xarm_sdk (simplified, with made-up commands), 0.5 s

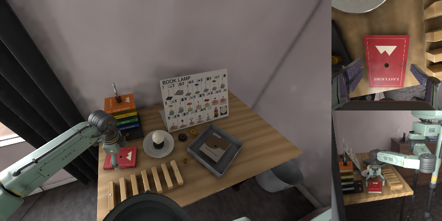R 582 80 34, 0 0 -100, -97 26 0, 112. Base. Head -20 44. Camera 233 -27 619, 68 -24 -70, -33 -94 0
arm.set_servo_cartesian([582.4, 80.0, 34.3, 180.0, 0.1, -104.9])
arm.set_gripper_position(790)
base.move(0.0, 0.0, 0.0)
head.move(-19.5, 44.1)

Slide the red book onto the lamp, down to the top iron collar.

arm.set_servo_cartesian([582.6, 79.7, 14.2, 180.1, 0.1, -104.9])
arm.set_gripper_position(762)
base.move(-0.2, -0.1, 0.0)
head.move(-19.5, 44.0)
